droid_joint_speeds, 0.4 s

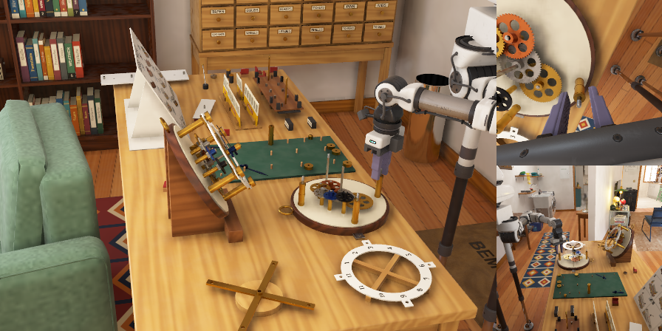R joints -95 94 85 140 84 90 7, 525 130 94, 1 0 -100, -79 -62 0, 28. Torso joints 606. Base. Camera 1077 1433 848, -14 -87 -48, -99 15 2

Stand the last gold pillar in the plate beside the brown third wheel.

[0.62, 0.17, -0.13, -0.16, -0.21, -0.01, -0.47, 0.74, 0.000, 0.000, 0.000, 0.000]
